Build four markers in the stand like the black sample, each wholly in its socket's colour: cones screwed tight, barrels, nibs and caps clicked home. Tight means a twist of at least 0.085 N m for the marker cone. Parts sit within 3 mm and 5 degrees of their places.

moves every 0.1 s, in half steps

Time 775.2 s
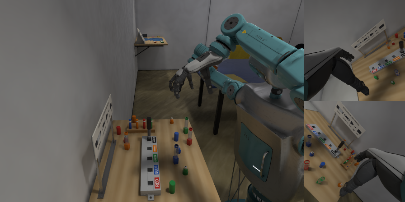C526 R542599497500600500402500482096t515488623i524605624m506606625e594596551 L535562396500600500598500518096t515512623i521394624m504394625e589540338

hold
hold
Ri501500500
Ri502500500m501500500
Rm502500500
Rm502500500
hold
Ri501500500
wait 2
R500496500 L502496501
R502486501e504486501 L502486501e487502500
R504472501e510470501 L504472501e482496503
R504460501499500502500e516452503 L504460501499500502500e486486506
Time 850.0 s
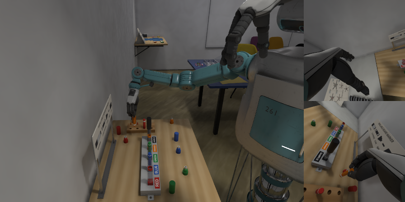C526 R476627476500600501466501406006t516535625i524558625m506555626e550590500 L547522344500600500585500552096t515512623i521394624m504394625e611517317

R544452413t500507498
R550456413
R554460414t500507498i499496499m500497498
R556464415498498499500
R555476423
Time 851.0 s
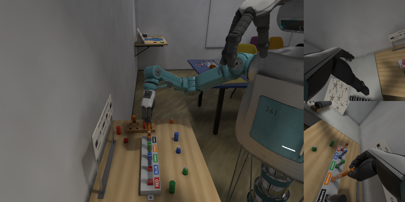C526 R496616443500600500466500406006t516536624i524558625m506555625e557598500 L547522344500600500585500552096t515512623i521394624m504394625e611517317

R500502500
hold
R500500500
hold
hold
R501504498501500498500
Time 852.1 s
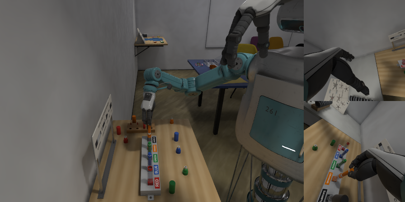C526 R497619442501600501466501406006t515535625i524558625m506555625e557599499 L547521344500600500585500552096t515512623i521394624m504394625e611517317

hold
Rt501506498i499497499
hold
hold
hold
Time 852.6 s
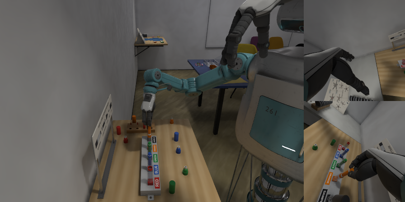C526 R497620442501600501466501406006t515535624i524558625m506555625e557599499 L547521344500600500585500552096t515512623i521394624m504394625e611517317

R500514500
R499528502
R499540502
R499546502498500499500
R499548502
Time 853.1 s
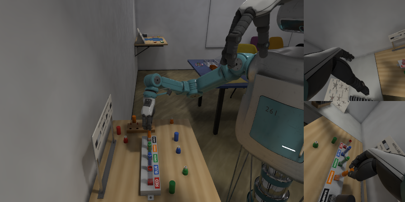C526 R497628442501600501466501406006t515535624i524558625m506555625e560602499 L547521344500600500585500552096t515512623i521394624m504394625e611517317

R499544502
R499534502
R499524502
R499512502500500500500
hold
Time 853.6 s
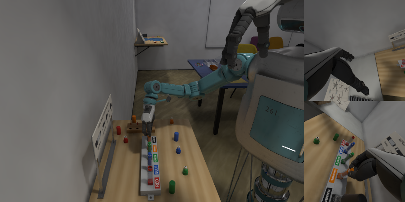C526 R496635443501600500466500406006t516535624i524558625m506555625e562604498 L547521344500600500585500552096t515512623i521394624m504394625e611517317

hold
Rt501507498i499496499
hold
hold
Rt500504499i500498499m500499500
R500504500t499500500i500500499m500499500
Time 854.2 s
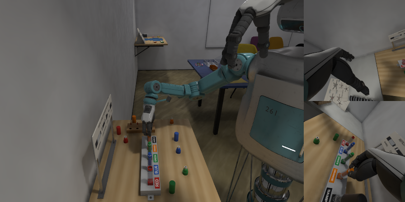C526 R496635443501600500466500406006t516535625i524558625m506555625e562604498 L547522344500600500585500552096t515512623i521394624m504394625e611517317

Rt500499500i500501500m500501500
R502500501t500498500i500502500m500502500
R502482501t500498499i500503500m500504500e496500499
R499458502t500497500i500503500m500504500
R498436514t500492500i500508500m500511500
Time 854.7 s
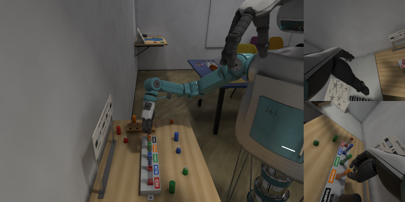C526 R496632443501600500466500406012t515532624i524561625m506558625e561604498 L547522344500600500585500552096t515512623i521394624m504394625e611517317

R494426532t500494500i500506500
R491434556
R486450577
R485474594
R484492600500500500500
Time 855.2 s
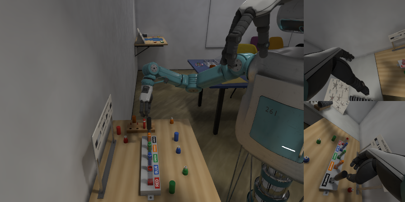C526 R493617462501600500466500406026t515527624i524567625m506568625e560595505 L547521344500600500585500552096t515512623i521394624m504394625e611517317

R483510602
R484526600
R485542594502500501500
R486554586
R487566569
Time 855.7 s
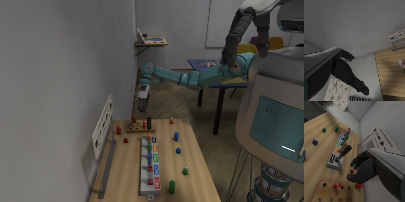C526 R489627486501600499466500406026t515527624i524567625m506568625e562593509 L547521344500600500585500552096t515512623i521394624m504394625e611517317

R490574551
R495566530
R498548514
R499526504
R500510500
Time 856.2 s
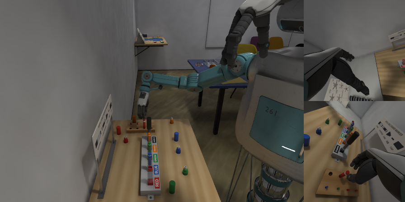C526 R488639492500600500466500406026t515527624i524567625m506568625e562595507 L547521344500600500585500552096t515512623i521394624m504394625e611517317

hold
hold
hold
R501514498t500505500i500496500m500496500
R501528498
R500532500m500496500
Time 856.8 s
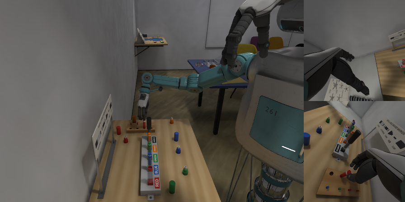C526 R488642492501600500466500406020t516530624i524564625m506565625e562596507 L547521344500600500585500552096t515512623i521394624m504394625e611517317

R500524500t500504500i500496500m500496500
R501514498t500503500i500496500m500496500
Rt500503500i500496500m500496500
Rt499504500i500496500m500495500
Ri500496500m501496500
